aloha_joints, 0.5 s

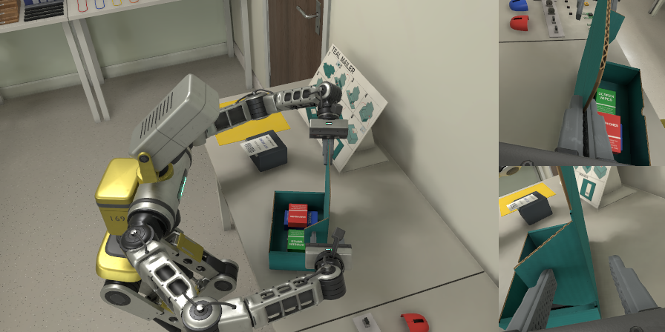R joints 99 50 -96 76 -20 67 -78, 520 -137 179, -1 93 -38, 100 1 1, 56. L joints 88 38 -59 73 -57 84 -49, 524 106 230, 0 -82 -57, -100 0 0, 2. Torso joints 264. Base. Camera 460 -965 1187, -11 73 -67, 99 10 -6
[1.535, 0.666, -1.022, 1.269, -0.990, 1.464, -0.858, 0.02, 1.728, 0.875, -1.680, 1.331, -0.341, 1.177, -1.365, 0.51, 0.264, 0.000, 0.000, 0.000]

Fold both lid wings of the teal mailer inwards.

[1.534, 0.668, -1.024, 1.282, -0.996, 1.451, -0.849, 0.00, 1.748, 0.826, -1.708, 1.418, -0.331, 1.050, -1.321, 0.15, 0.264, 0.000, 0.000, 0.000]
